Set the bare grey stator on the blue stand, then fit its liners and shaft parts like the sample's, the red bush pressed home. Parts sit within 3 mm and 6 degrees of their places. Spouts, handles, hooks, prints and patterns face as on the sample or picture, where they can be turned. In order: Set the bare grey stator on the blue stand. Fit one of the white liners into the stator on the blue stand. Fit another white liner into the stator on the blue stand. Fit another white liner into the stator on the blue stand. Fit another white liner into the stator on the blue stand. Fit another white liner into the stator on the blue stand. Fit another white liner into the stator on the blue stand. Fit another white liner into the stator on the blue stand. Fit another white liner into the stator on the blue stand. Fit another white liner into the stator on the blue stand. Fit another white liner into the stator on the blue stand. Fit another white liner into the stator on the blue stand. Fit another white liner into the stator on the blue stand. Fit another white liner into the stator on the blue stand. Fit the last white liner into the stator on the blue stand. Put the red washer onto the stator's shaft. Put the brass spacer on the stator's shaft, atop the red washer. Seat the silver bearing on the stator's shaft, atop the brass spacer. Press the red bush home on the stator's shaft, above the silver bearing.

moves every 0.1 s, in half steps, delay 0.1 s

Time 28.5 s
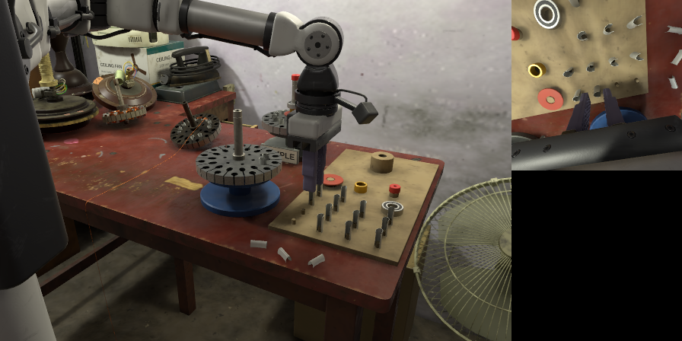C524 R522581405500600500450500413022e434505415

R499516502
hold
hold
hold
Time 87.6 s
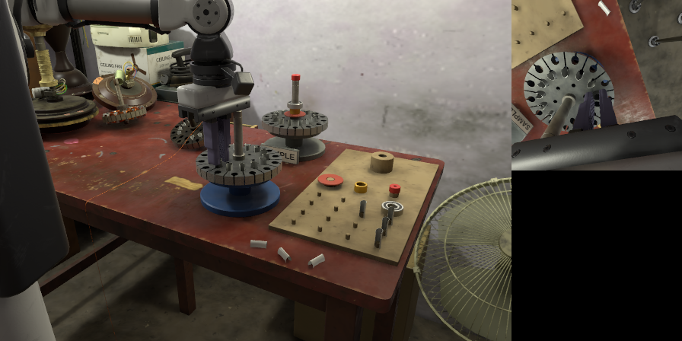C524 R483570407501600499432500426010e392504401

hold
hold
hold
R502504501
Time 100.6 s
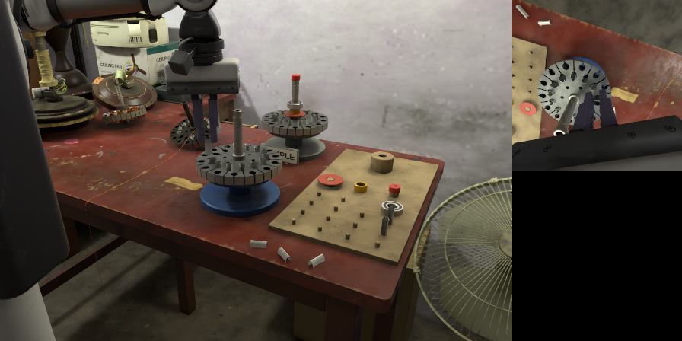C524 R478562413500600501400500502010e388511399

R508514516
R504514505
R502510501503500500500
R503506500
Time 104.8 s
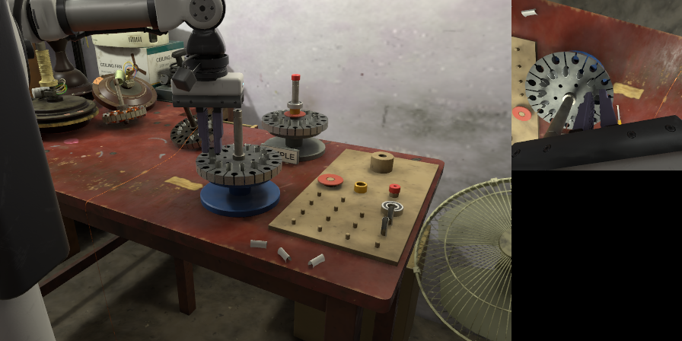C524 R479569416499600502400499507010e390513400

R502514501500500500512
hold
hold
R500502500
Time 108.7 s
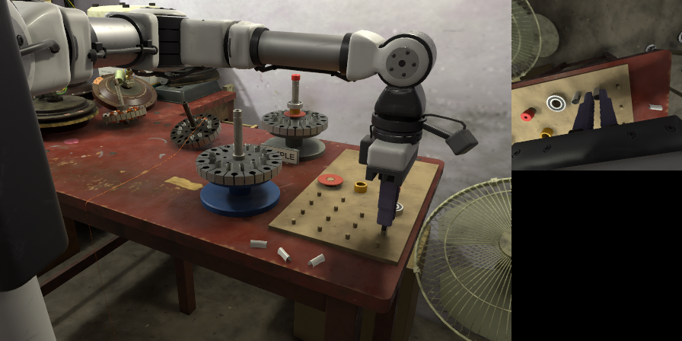C524 R546583381500600500451500413010e461520413

R482440501500510500500
R463420503500518500500
R438418506500530500500e443466513
R413432510502542501500
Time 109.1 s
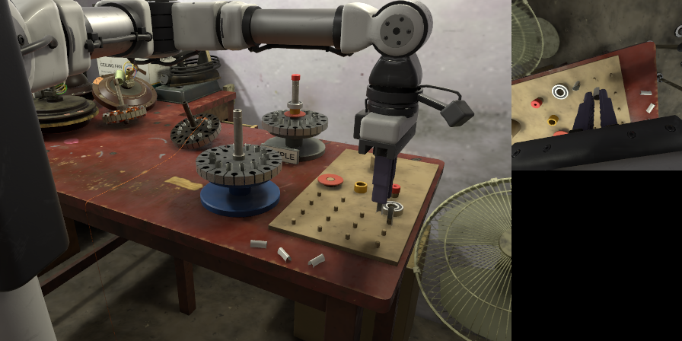C524 R542572381500600500445500416010e458514414

R394458516500552503500
R381482519499558502500
R379496522499560502500
R378502527499562502500
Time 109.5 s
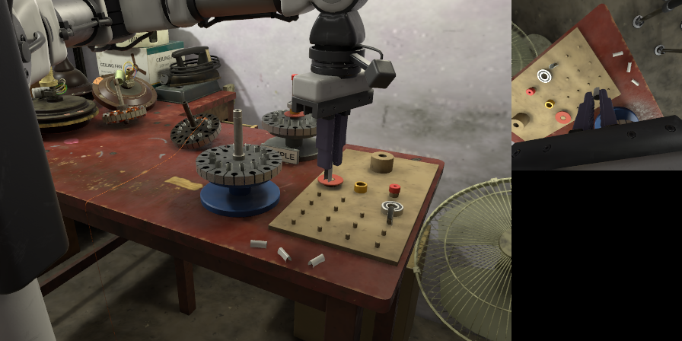C524 R521561385500600500419500441010e437511416

R379504532499562502500e364520472
R380502538499562502500e364524459
R386502547499562502500e368504450
R395502561500560500500e376478438
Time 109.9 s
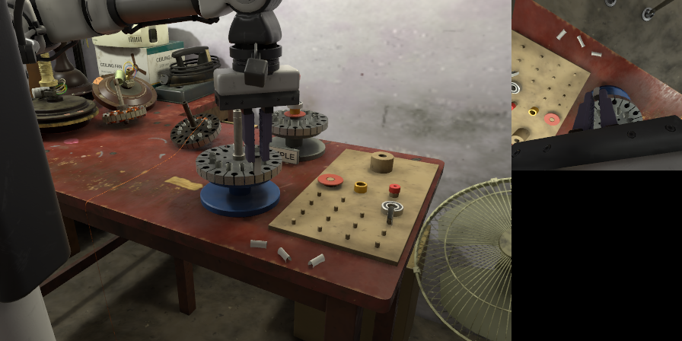C524 R496561391500600500402500482010e408514410

R417502583500560500500e408482447
R441500596500560500500e448500466
R480500595502552501500
R509500582502544501500
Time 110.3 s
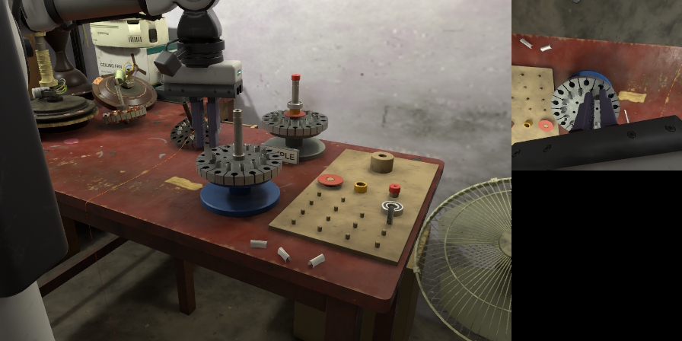C524 R478561408500600500403500526010e388512399

R522504558502532501500
R518510536500518500500
R510512517500508500500
R504514505
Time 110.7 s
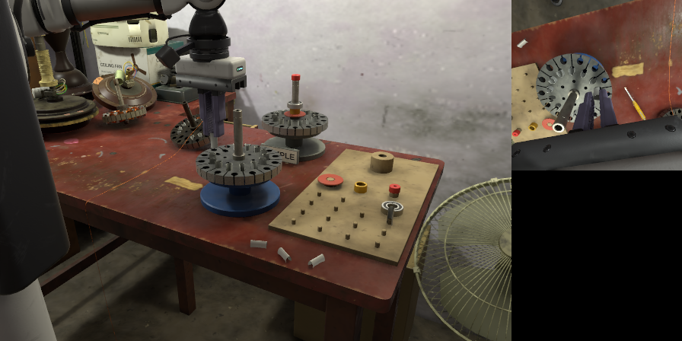C524 R480563420499600499412500548010e392513402

R501512498
hold
R500502500
hold
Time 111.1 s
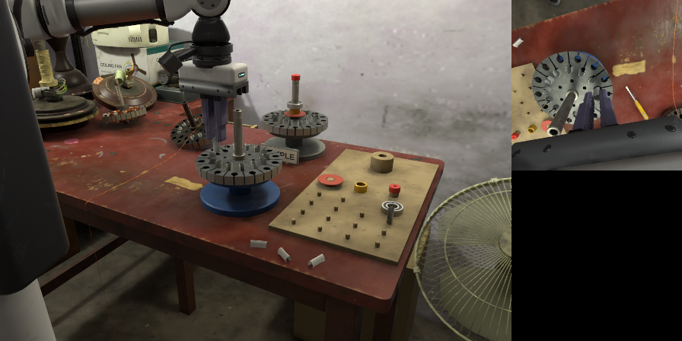C524 R480565421499600500413500549010e393514402

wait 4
R500504500499500502500
R500508500
R500510500
R500510500
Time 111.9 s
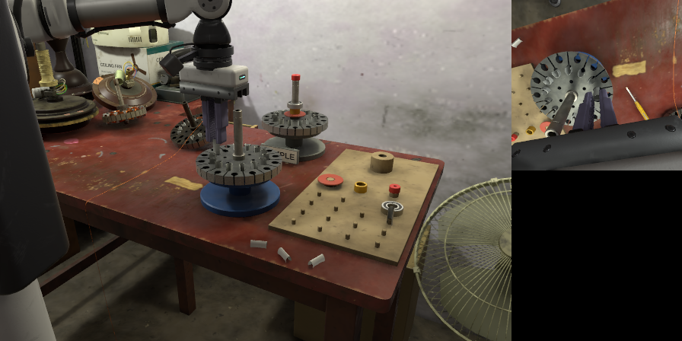C524 R480566421499600499413499549010e393514402

R500510500
R500510500
R500510500
R500512500
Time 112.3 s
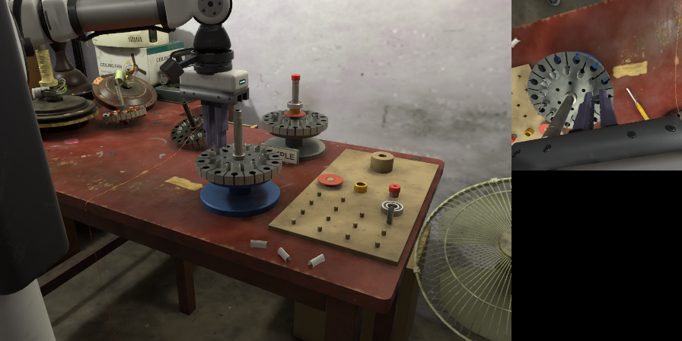C524 R480568421499600499413499549010e393515402

R500512500
R500512500
R500512500
R500512500
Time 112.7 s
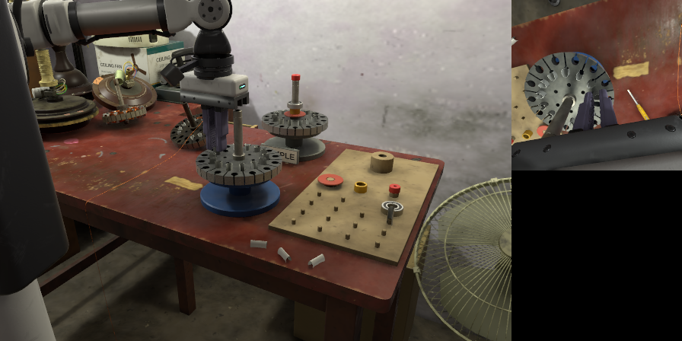C524 R480570421499600499413499549010e393516402

R500510500500500500512
hold
hold
hold
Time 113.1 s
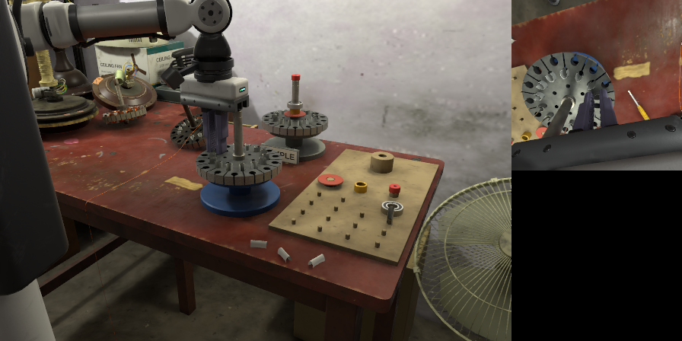C524 R480571421499600499413499549010e393516402

hold
hold
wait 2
R500490500
R502480504500498500500
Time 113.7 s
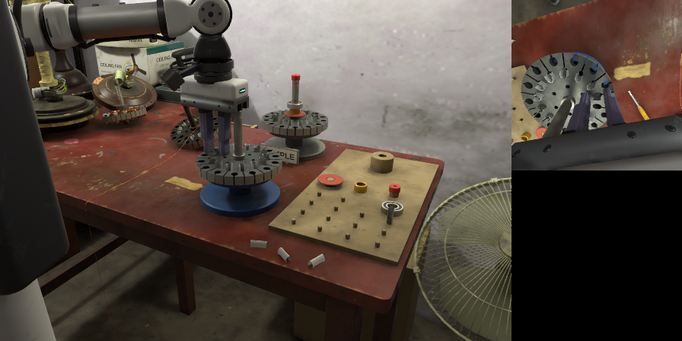C524 R480571421499600499413499549022e393517402

R506482515500492500500
R517492527500484500500
R540496540500470500500
R565498540500458500500
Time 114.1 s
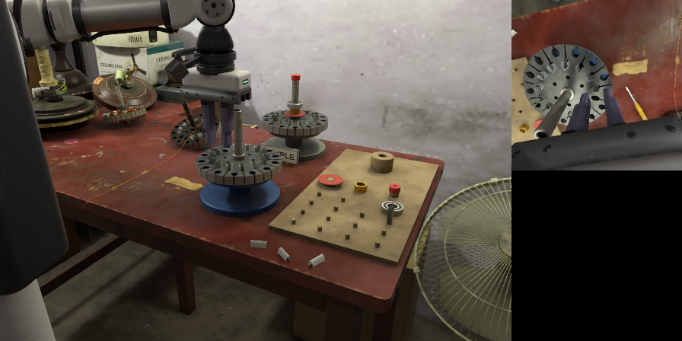C524 R482568424499600499410499544022e395515403

R590500519500450500500e581504538
R606500491502444501500e594506537
R611502465502440501500
R607504450501438498500
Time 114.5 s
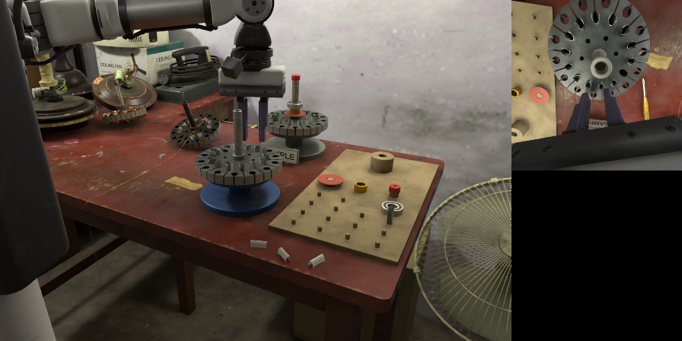C524 R500568428498600498401499510022e412515411

R601512438501438498500
R597520430500438500500
R593526425500438500500
R591528423501438498500e590522502
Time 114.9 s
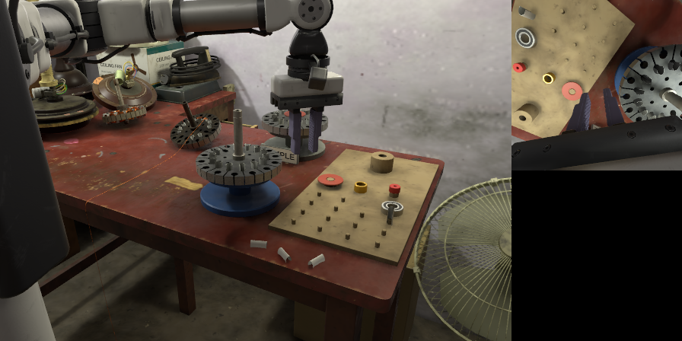C524 R521571415499600499406498465022e432515415

R588528421501438498500
R585528421500440500500
R574526430500448500500
R560524442501456498500
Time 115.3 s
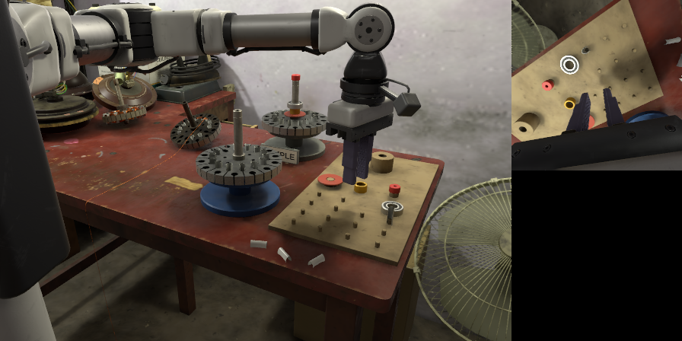C524 R540577399499600500431499428022e452519415

R540518460501470498500
R525510473500482500500
R511504488
hold
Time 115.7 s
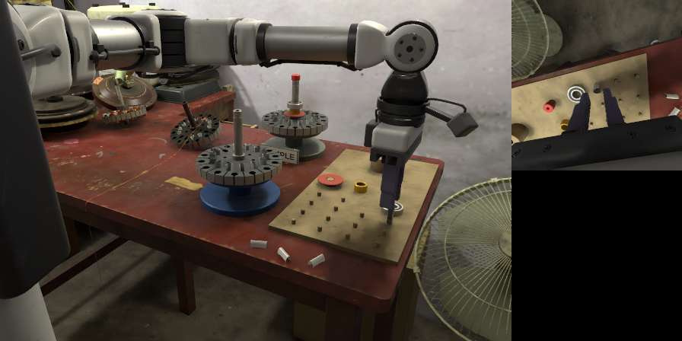C524 R550581389499600500450500414022e463521413

hold
R500510500500498497500
R500520500500498497486
R500516500500498500500
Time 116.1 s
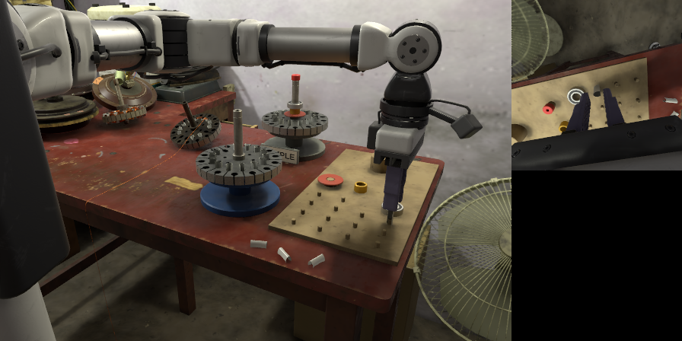C524 R550581389500600500451500413022e463521413

hold
hold
R500500500
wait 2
R500486500500502500500
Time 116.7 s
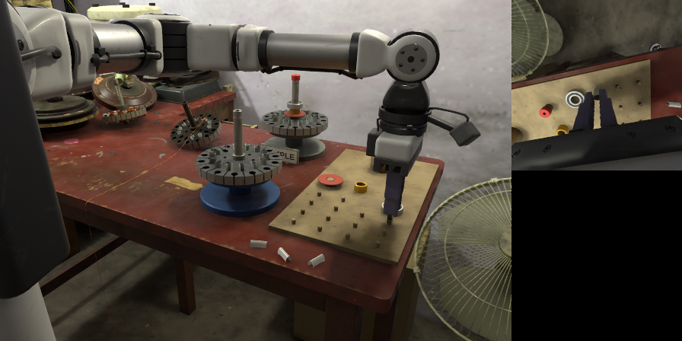C524 R550583389500600500452500412010e463522412

R498468503500504500500e496490502
R486440512500512500500e489478504
R472420524500526500500
R452418542500546500500
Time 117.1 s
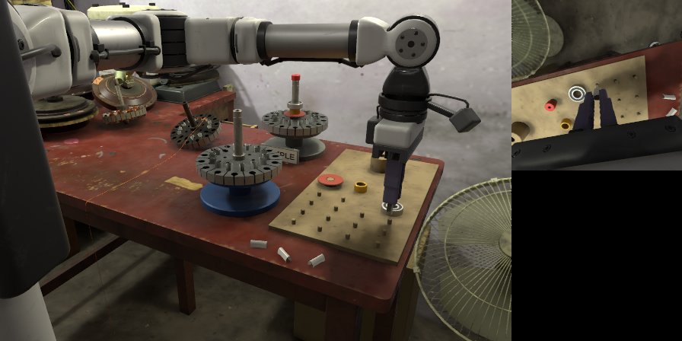C524 R549577390500600500448500415010e462520413

R433432557500564500500
R418458574500578500500
R407482583502586501500
R401496583502590501500
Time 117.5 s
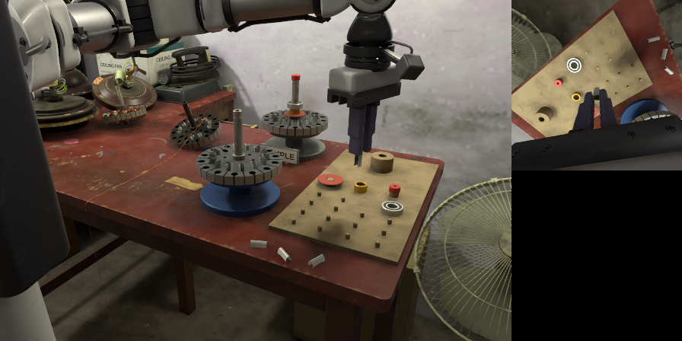C524 R536562402500600500417500445010e447513416

R399498579502592501500
R397500575502594501500
R395500572500594503500
R389502562499592502500
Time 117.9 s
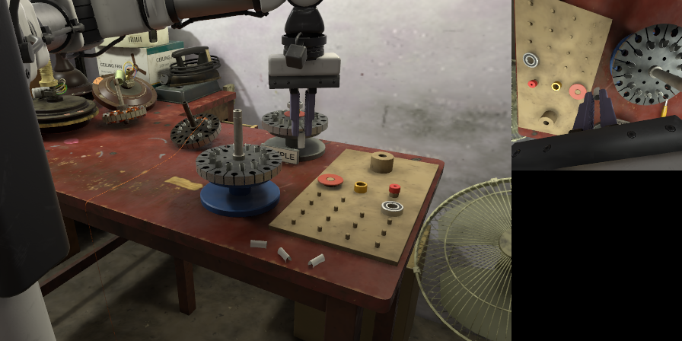C524 R515562419500600501400500508010e425513414

R388500551500588500500
R398500524502580501500
R416502495502566501500e425512467
R447506481499546502500
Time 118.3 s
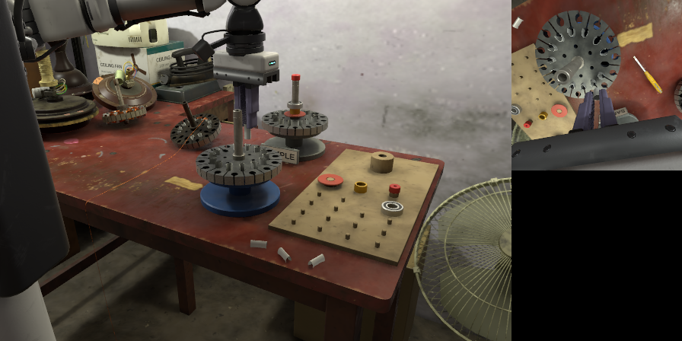C524 R491562429500600500425500566010e404514408

R474510478499528502500
R491514486500514500500
R496516495500504500500
R500510500
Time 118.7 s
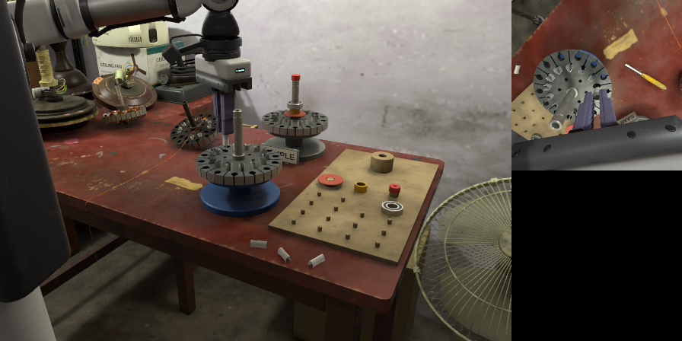C524 R484564425500600500443500582010e397517404

R500506500
hold
hold
hold
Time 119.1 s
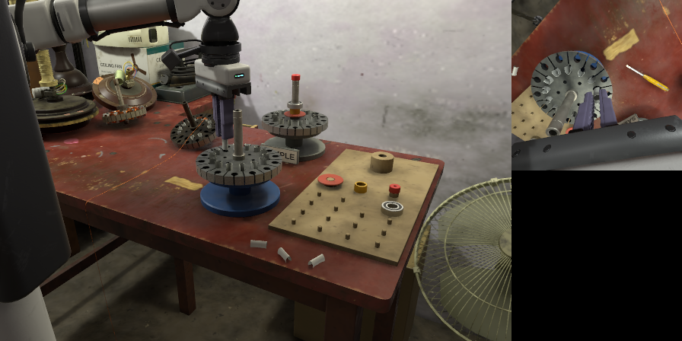C524 R484565425500600500443500582010e396517404

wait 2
R501502498500500503500
hold
R500502500499500502500
hold
R498502499
